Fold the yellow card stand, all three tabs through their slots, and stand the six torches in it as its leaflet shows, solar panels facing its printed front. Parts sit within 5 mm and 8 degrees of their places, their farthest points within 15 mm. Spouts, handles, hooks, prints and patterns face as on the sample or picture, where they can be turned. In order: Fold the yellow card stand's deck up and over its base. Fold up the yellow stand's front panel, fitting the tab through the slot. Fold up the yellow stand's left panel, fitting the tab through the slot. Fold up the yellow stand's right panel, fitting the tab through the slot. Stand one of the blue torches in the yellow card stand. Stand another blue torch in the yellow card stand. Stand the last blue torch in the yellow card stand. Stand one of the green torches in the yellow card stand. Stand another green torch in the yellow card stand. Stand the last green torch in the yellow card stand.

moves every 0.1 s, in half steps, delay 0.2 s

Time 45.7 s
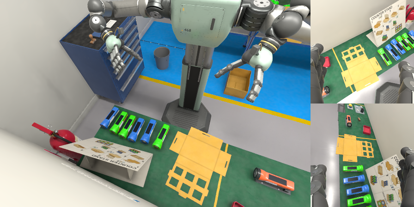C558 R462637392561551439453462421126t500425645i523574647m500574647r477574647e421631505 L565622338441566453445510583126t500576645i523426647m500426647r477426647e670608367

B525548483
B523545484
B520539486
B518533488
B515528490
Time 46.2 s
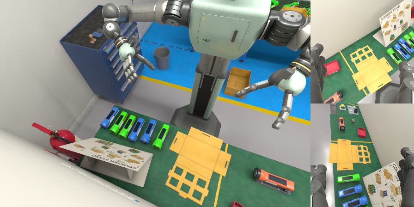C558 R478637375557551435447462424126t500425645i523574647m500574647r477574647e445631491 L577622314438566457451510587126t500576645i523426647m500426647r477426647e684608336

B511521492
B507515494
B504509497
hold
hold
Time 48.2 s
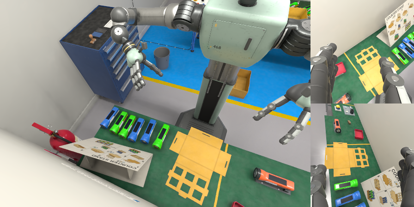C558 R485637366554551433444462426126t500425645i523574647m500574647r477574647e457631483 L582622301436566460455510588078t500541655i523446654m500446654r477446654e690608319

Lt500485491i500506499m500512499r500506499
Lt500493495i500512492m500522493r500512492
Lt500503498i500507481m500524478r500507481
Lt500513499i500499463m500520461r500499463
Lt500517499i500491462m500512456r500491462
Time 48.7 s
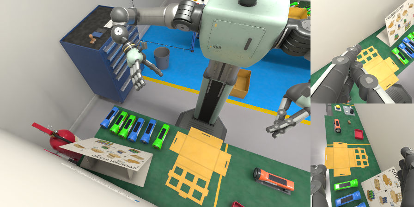C558 R485637366554551433444462426126t500425645i523574647m500574647r477574647e457631483 L582622301436566460455510588000t500483645i523493654m500472658r477493654e690608319

Lt500515501i500491476m500514463r500491476
Lt500506499i500493492m500506479r500493492
Lt500506501i500495497r500495497
Li500497497m500500498r500497497
R502504501498500501500 L502504501502500501500
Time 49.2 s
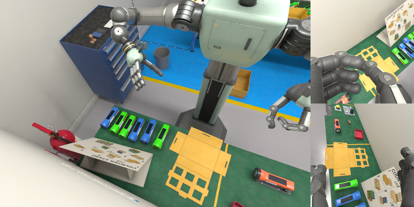C558 R485637366554551433444462426126t500425645i523574647m500574647r477574647e457631483 L582622301436566460455510588000t500497643i523492612m500487611r477492612e690608319

R499514498493500502500 L500514494508496502500t500501501e507500506
R496532491486498505500 L498532485517492505500m500501499e521498516
R494556484477498508500 L497558474529486508500e524508519
R496580476472500513500e521524514 L498582462539478510500m500501499e520522518
R503600466468502518500e534542521 L500602454544470512500t500499500m500501499
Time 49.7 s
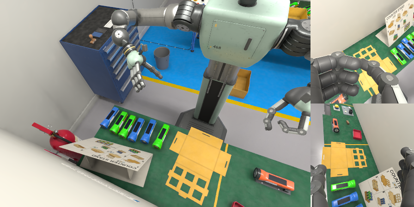C558 R485641365554548431446457428126t500425645i523574647m500574647r477574647e458634484 L582626300437568462452504588000t500501644i523489609m500487609r477489609e692608321

R515610459467502522500 L505614450546464513500
R529608454473500524500 L509618453548460513500
R540602451481498524500 L513616458545458510500
R547592448487494524500 L514608464541458509500
R551584448491492525500 L514602471540458507500
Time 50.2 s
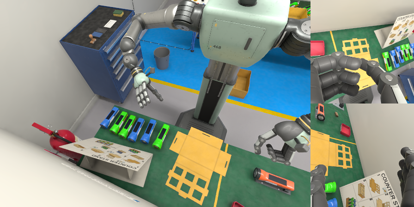C558 R486664356548536420454433442126t500425645i523574647m500574647r477574647e465644488 L581651289438573473434469568000t500500645i523489609m500488608r477489609e696616324

R553576448495490526500e489554433 L513594475536456506500
R556570447498488524500 L512588480534456505500
R559570441501484527500 L511588482536456506500
R563572436504478532500 L511588482536452506500
R562576430509476536500 L509588484538448506500
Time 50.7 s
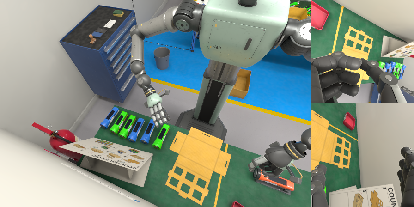C558 R500690339545540420476419446126t500425645i523574647m500574647r477574647e462655473 L585682279442579478418444515000t500500645i523489609m500489608r477489609e694624324

R557578426512476539500 L506582485536448506500
R546578423513474543500 L502576486536450504500
R533580424515476545500 L499568487536450504500
R525582422516478548500 L497562489534448503500
R519582422517480550500 L494558490534448503500
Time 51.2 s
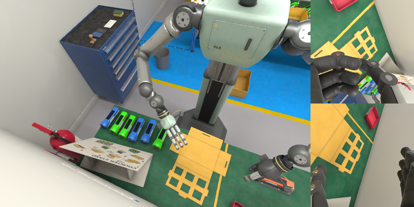C558 R516712320544561434517422439126t500425645i523574647m500574647r477574647e467672441 L587706273448583481428445458000t500500645i523489609m500489608r477489609e689633322

R517582422519484553500 L492552490535448501500
R519582420518484555500 L495548488533446501500
R526578426516486556500 L495542486532446498500
R534572435514486556500 L497540489534446499500
R539558446511488551500 L501536490534446497500
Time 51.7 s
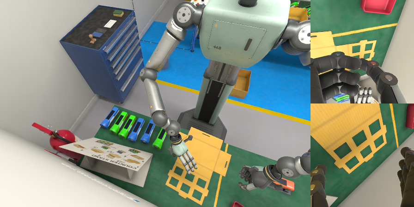C558 R521734300523584451556448436126t500425645i523574647m500574647r477574647e479673403 L585721270453587485458463417000t500500645i523489609m500489608r477489609e681643319

R538542460509490544500 L506534491533446494500
R531526477506494533500 L508528494529450493500
R522512489501498519500 L511524497524458494500
R509504496499498510500 L510518501518468495500
L508510502512480495500
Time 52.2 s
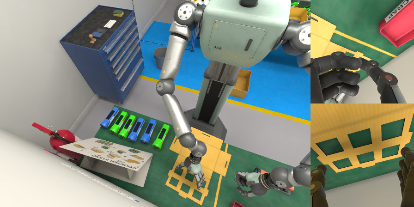C558 R530751284484591463580490441126t500425645i523574647m500574647r477574647e502667378 L587733266462592493510496401000t500500645i523489609m500489608r477489609e671649316

L504502501505490497500
hold
L499498504
hold
hold
hold
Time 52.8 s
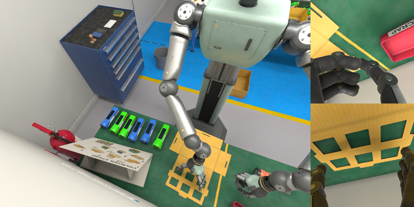C558 R531752283480591462581493442126t500425645i523574647m500574647r477574647e505667376 L589736266466594496527505404000t500500645i523489609m500489608r477489609e668650316

R499498504
R498496506 L498496506
hold
L499496504
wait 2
R503510505
R507522506
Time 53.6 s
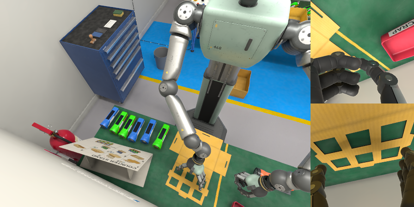C558 R531752283480591462581493442126t500425645i523574647m500574647r477574647e504667377 L588736266466594496527505404000t500500645i523489609m500489608r477489609e668650316

R509538505
R509546505
R509542506
R506530508
R511516511
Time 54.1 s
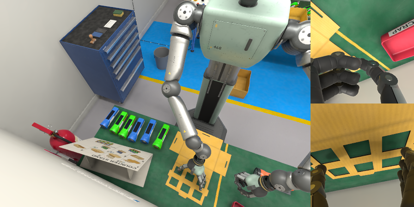C558 R533760284480591463581493442126t500425645i523574647m500574647r477574647e509668376 L588736266466594496527505404000t500500645i523489609m500489608r477489609e668650316

R520508518500496500500
R531504525500488500500
R536502535500482500500
R538502543502480501500
R535504549502482501500
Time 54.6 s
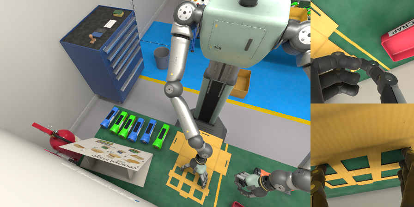C558 R538764286482590461583493445126t500425645i523575646m500574647r477574647e510670377 L588736266466594496527505404000t500500645i523489609m500489608r477489609e668650316

R529504553
R522502556e484512521
R517502550i500498501e488510515
R512500539499502502500 L497498503
R505496520500504500500 L489502503
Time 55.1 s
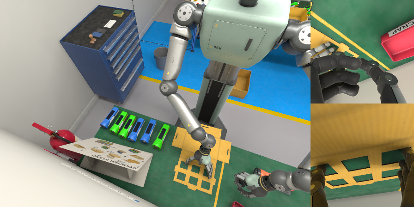C558 R547765298487591460589493454126t500424645i523575646m500574647r477574647e504674384 L588736266466594496527505404000t500500645i523489609m500489608r477489609e668650316

R498490506500504500500i500497501 L474506505502502499500
R497476503 L450516509502504499500
R498466514499496502500i500499500 L429522510502506499500
R497468551498482508500i500501500 L416528512505508497500
R495478588496466515500 L410528513505508497500
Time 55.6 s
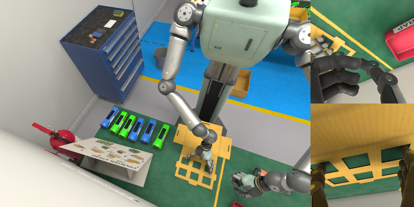C558 R548762303485590460588493452126t500424645i523573647m500574647r477574647e502675386 L582738267466594497525507403000t500500645i523489609m500489608r477489609e662652314

R493486612495454519500 L409528515503506497500
R490488620495452519500 L413528514503506497500
R489492624495450519500 L420530512503506497500
R487494617495452519500e435424478 L430530508502504499500
R482494613495454519500e452416462 L442532507
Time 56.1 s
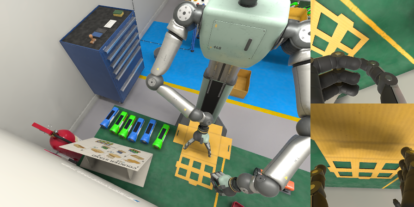C558 R547756326488587452598504483126t500424645i523574647m500574647r477574647e484671394 L559746270468595505518511402000t500500645i523489609m500489608r477489609e636656311

R482494605495458517500e474426460 L455530504
R482496588498466514500e491446464 L468524504
R486498558497478510500e505464466 L481512503498500499500
R494500531499488504500e508482479 L493504502
hold
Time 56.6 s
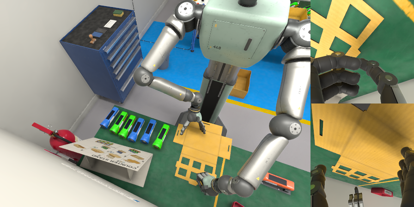C558 R542755354495583444595520522126t500424645i523574647m500574647r477574647e474651385 L543755271469595507517512402000t500500645i523489609m500489608r477489609e613655314

L503498503
hold
hold
hold
R501500502
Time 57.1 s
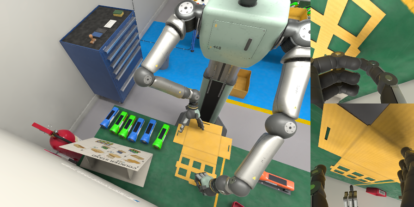C558 R542755358497583444594522527126t500424645i523574647m500574647r477574647e475649382 L542756271469595506517512402000t500500645i523489609m500489608r477489609e611655315

L505498505
R502500501
hold
hold
R499502504 L505496505500498500500
R499504504 L509494506500496500500
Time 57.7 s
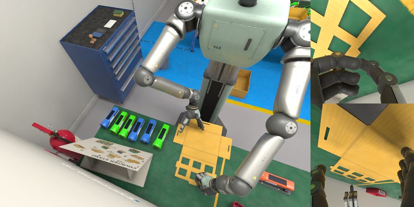C558 R542755358497583444594522527126t500424645i523574647m500574647r477574647e475649382 L543756271469595506517512402000t500500645i523489609m500489608r477489609e612655315

R499510502499498502500 L509496506500496500500
R499514504e500510506 L505496503
R499516504500498500500e496516515
R497518505e493518519
R497518505e495516517
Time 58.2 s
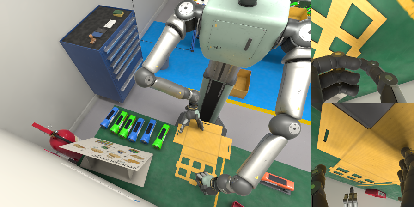C558 R541757358496583444593523528126t500424645i523574647m500574647r477574647e476650382 L544756272469595506519512403000t500500645i523489609m500489608r477489609e615656315

R497516505500498500500e496514515
R499510504e496512514
R499508502e494510513 L503498505
Ri500499500e495506509 L504498507
L505500512
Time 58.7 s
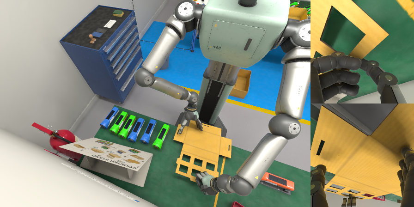C558 R541761359498583444593522529126t500424645i523574647m500574647r477574647e475654386 L544756272469595506519512403000t500500645i523489609m500489608r477489609e615656315

L505500518i500500499
Ri500499500 L506498522
R499500502499500496500e489500511 L508498525
R497502503501498488500e474498526 L508498525
R493504502504498476500e454496554 L507500519
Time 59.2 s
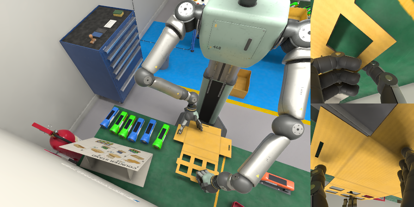C558 R541762359498583444593522529126t500424645i523574646m500574647r477574647e475655387 L545756275470595506519512403000t500500645i523489608m500489608r477489609e619658315

R492504500507498467500e443496574 L503498513i500500501
R487508501507500467500e451498574 L502500509
R491512502505500472500e468502556 L502500507
R494516500505500481500e483504539 L504492509498502499500
R498520501505500489500e494510523 L507484514496504499500t500500501
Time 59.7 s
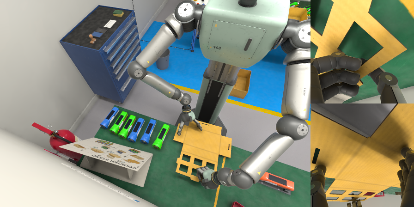C558 R539763358517584448595499530126t500424645i523574646m500574647r477574647e464655401 L546756278469595505519512403000t500500645i523489608m500489608r477489609e624660315

R497522503503500495500e500512516 L506474516494504500500
R495524503t500502501i500500501e500512515 L506472516492504500500t500499500
R495524503503500495500e502510509 L502476515494504498500t500497499
Rt500503502 L501484511497504497500
Rt500504502 Lt500496498
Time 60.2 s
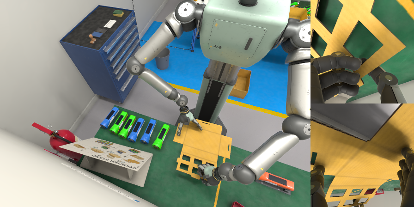C558 R540764358524583449595492531126t500422644i523575646m500574647r477574647e461656408 L547751281470595502516507402000t500502646i523489609m500489608r477489609e630660315

Ri500498501
Rt500505502 L499498504t500495498
hold
Ri500497501 L498496506t500495498
Rt500505502 L501486513496502501500
Rt500506502i500496501 L504472522492504500500t500495498
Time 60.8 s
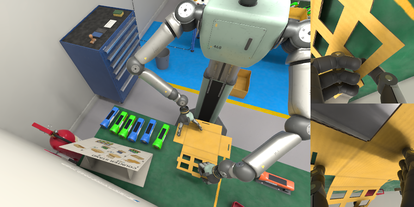C558 R539764358523583449595492530126t500423644i523576646m500574647r477574647e461656408 L548749282471596501515505401000t500501646i523489609m500489608r477489609e632660314

L510452538490506497500
L515438554486508496500
Rt500507503i500495502 L518434563484510498500
L521436568486510498500
Rt500508503i500494502 L522442570488508497500
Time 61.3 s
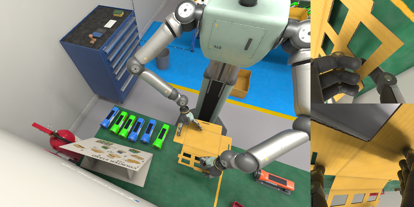C558 R539764358523583449595492530126t500422644i523576646m500574647r477574647e461656408 L550740289472596494510497401000t500499645i523489609m500489608r477489609e640659313

L522448572490508497500e521468485
Ri500493502 L523456575492506498500t500498499e516448473
Rt500509503i500493503 L529464578494504498500e508442471
Ri500492503 L531476583t500499499e500446475
Rt500510504 L530486581e494452478
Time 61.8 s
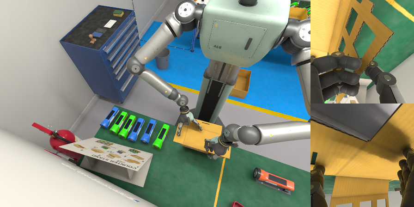C558 R539764358523583449595492530126t500422644i523576645m500574647r477574647e461656408 L556725308472595485503485401000t500498645i523489609m500489608r477489609e648652311

Ri500491504 L527494578e488468484
Rt500510504 L522500570t500499499e484480490
Ri500490504 L521506562e482494497
Rt500511504 L519510553t500500499e482498499
L513510535e487500501
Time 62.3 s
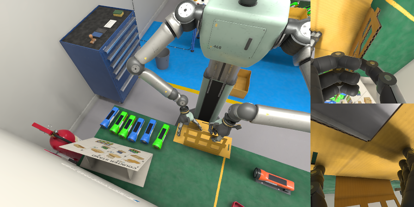C558 R539764358523583449595492530126t500423644i523576646m500574647r477574647e461656408 L564722329472595484502484401000t500499645i523489609m500489608r477489609e647641305

Rt500511505i500489504 L504510516
Rt500512505 L499512502t500499500
Ri500488504 L497514495
L496514491498500499500
Ri500488504 L495514486494500498500t500500501
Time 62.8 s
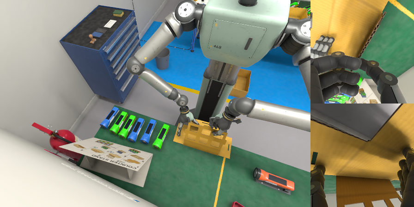C558 R539764358523583449595492530126t500423644i523576646m500574647r477574647e461656408 L567725337473595484502484401000t500500644i523489609m500489608r477489609e645642306

Rt500513505 L491518479493500496500
R495522503505500491500i500487505 L491524473491500495500r500501501
R493518502508500486500e493502519 L489530470489498495500r500501504
R491512504512498478500t500514505e485498533 L490532475491498495500r500502504
R488510507517488474500e479488532 L493530479493498496500r500503502
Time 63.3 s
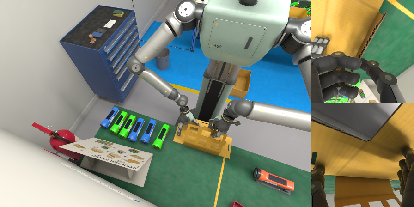C558 R539764358524583449595492530126t500423644i523575646m500574647r477574647e461656408 L565727334473594481500481402000t500501646i523489609m500489608r477488605e645643306

R486510513522476473500i500502499e479476517 L496526484493500496500t500497499r500503502
R482512520522460479500i500508497 L497520489t500496498
R479516525523446485500i500509497 L496514491
R479516525523440490500i500507497e501472459 L498508493498498499500t500495497r500502500
R477516523525440490500t500509503e510484455
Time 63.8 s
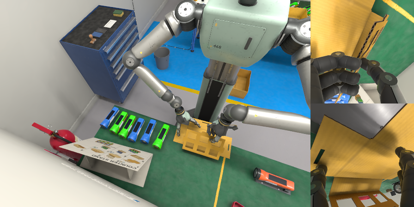C558 R537761360538585463588480544126t500426646i523567649m500574647r477574647e456651413 L564733329475594476500475403000t500503647i523489609m500489608r477489609e642646307

R476514520525438490500 Lt500494496
R476514518525440492500t500507502
R477514517527440493500t500506502 Lt500494496r500502499
R477514515526444495500t500504501 Lt500493497
R482514512522456494500t500503501e543510439 Lt500493497
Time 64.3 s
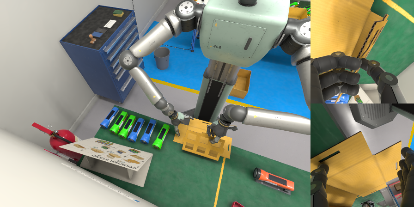C558 R530759365547588498555473579126t500429647i523574646m500574647r477574647e456641402 L563733329475593475500474403000t500502646i523489609m500489608r477489609e642646307

R489516509520470495500t500502501e539522457 Lr500502499
R497518510516484494500t500500501e532520467 L500504500
Rt500499500 Lt500493496
R504520509514496495500t500498499 Lr500502498
Rt500498499 Lt500492496
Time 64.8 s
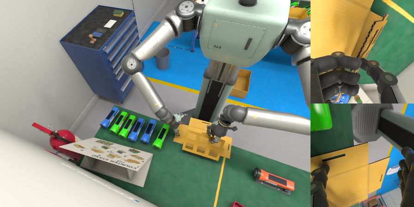C558 R525758367543588519528467590126t500430647i523574646m500574647r477574647e461639392 L564733329475593475500474403000t500501646i523489609m500489608r477489609e642646307

Rt500497499
Rt500497499 L503504505502498501500
Rt500496498 L507504514506498500500
Rt500496498 L511508528510498501500
Rt500495498 L514510539512496503500t500496498
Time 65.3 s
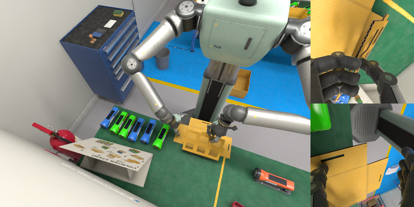C558 R525758367543588520528466590126t500428646i523574646m500574647r477574647e461639392 L564734330474594475500475403000t500500645i523489609m500489608r477489608e643646307

R503518505516496496500t500495498 L518514548514490504500t500500501r500499501
R503516503521496497500t500494498 L520518549515484506500t500502501
R503512497530496498500 L518526548515476506500
R502508494538496498500t500494498 L519530546515470506500t500502501
R502508494536496497500 L516534542516464509500t500502501e527528522
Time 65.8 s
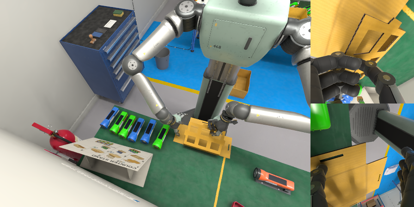C558 R525758367543587524527462589126t500426646i523574646m500574647r477574647e462639390 L568738342473595484510487401000t500496644i523489609m500489608r477490608e648650310

R502512499528498495500t500493497 L513534535516462509500t500503501
R506516502522504496500t500492496 L511532528514462508500
R510518503520510495500t500491496 L506528522514464508500
R516518502520522495500t500490495 L504520516511474507500
R521518499522534496500t500489495 L502512509507484504500t500501501
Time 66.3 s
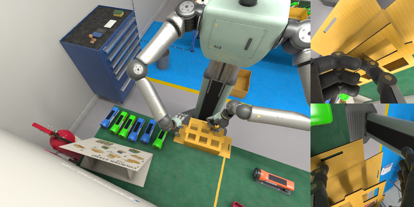C558 R525755364544583536530449581126t500428647i523574646m500574647r477574647e468639383 L572747351471595488544503410000t500500645i523489609m500489608r477490608e655658316

R522518496522544496500 L501508502504492501500
R522520496521546497500t500490495
R520522495519546499500t500489495
R520522495519548499500
R519524493518548501500t500490495
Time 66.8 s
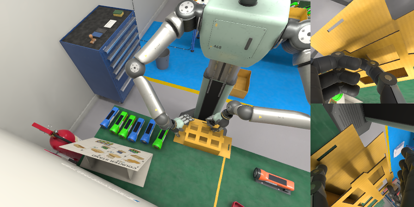C558 R531754360554580525556444560126t500426645i523574646m500574647r477574647e465643390 L572749353469595490553508416000t500500645i523489609m500489608r477490608e659660318

R515526492516548500500t500491495
R511528491516550500500
R508530492515550500500
R506530493514548502500e503526521
R505530495515544500500t500493496 Lt500501500
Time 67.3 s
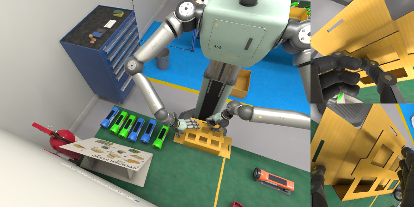C558 R535754354555583505580445525126t500423644i523574646m500574647r477574647e461649399 L573749353469595490553508415000t500500645i523489609m500489608r477490608e659660318

R506530500511534499500t500494497
R504530507509522498500
R504530516506508500500t500496498
R503530521504498499500
R502530523504494499500t500497499
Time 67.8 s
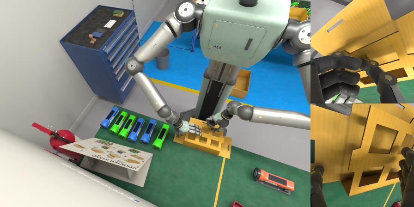C558 R537756349547588493588452499126t500421643i523574646m500574647r477574647e461651402 L573749353469595490553508415000t500500645i523489609m500489608r477490608e659660318

R502528523505494497500t500498499
R501526521505496495500t500498500
R499526518t500499500
R497524518505502491500 Lt500501501
hold
